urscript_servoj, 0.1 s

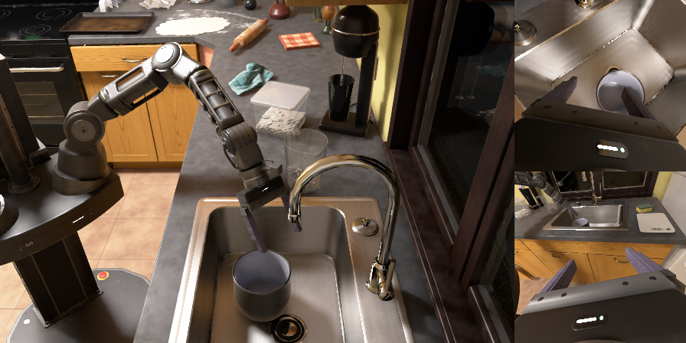R joints 67 7 32 107 46 70 56, 494 -290 1077, 46 76 -46, 88 -47 10, 110. L joints 59 41 59 90 115 -41 12, 666 377 938, 54 -4 -84, -10 -100 -2, 100. Torso joints 540. Camera 1251 -193 1758, -60 52 -60, 67 74 -4
servoj([1.1719, 0.1212, 0.5670, 1.8714, 0.7962, 1.2174, 0.9809]) # right
rq_move(0) # right
servoj([1.0245, 0.7160, 1.0238, 1.5745, 2.0000, -0.7171, 0.2093]) # left
rq_move(23) # left
set_torso([0.540])

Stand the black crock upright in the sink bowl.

servoj([1.1714, 0.1210, 0.5673, 1.8712, 0.7961, 1.2163, 0.9817]) # right
servoj([1.0442, 0.6791, 1.0675, 1.5701, 2.0501, -0.7602, 0.1794]) # left
rq_move(0) # left
